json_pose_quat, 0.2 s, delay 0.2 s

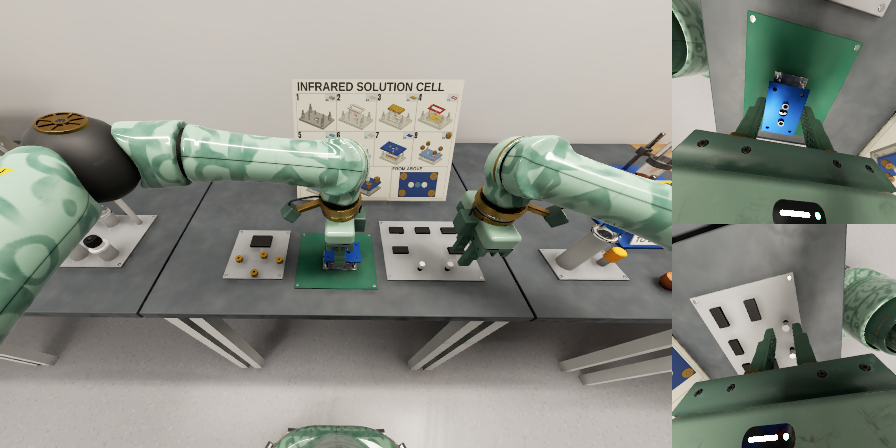R 460 -251 68, 1 0 -100, -100 0 -1, 24. L 477 -5 54, 1 -1 -100, 100 -1 1, 50. Base. Head 1 49. Camera 192 0 461, 66 1 -75, 1 -100 0
{"right": {"position": [0.460, -0.251, 0.068], "rotation": [0.003, -0.708, 0.706, -0.005], "gripper": 0.024}, "left": {"position": [0.477, -0.005, 0.054], "rotation": [0.006, 0.711, 0.703, -0.002], "gripper": 0.050}, "base": [0.000, 0.000, 0.000], "head": [0.009, 0.851]}

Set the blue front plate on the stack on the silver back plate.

{"left": {"position": [0.478, -0.004, 0.051], "gripper": 0.047}}
